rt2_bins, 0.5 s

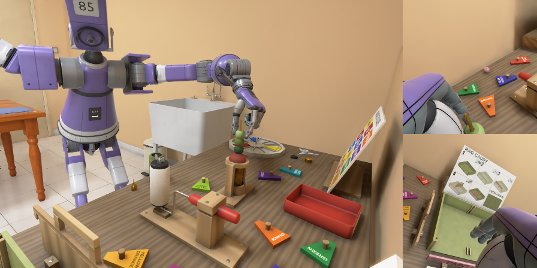R 486 -317 1144, 0 0 -100, 100 0 0, 96, tips 15 -12 123, 21 106 124, 4 106 125, -13 107 122. L 675 294 966, 3 -32 -95, -100 -10 0, 16, tips 15 -25 125, 15 -67 126, 7 -44 69, -10 -41 61. Base. Camera 1154 -179 1144, -79 54 -27, 55 83 5

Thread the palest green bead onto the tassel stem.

0 128 128 128 128 128 128 0 128 128 128 128 128 128 128 128 128 128 128 128 115 172 151 128 128 133 185 128 133 128 128 121 128 128 128 130 128 128 131 128 128 128
